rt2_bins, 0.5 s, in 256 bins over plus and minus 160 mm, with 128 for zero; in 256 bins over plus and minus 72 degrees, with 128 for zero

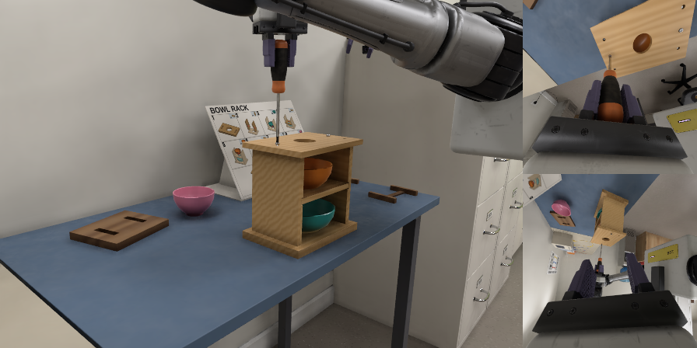R 452 -285 436, -11 67 -74, -90 -38 -21, 50. L 403 209 388, 0 0 -100, -61 -80 0, 29. Base. Camera -71 915 368, 57 -79 -24, -81 -59 1

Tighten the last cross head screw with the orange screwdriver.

0 128 128 128 128 128 128 119 128 128 136 128 128 168 255 128 128 128
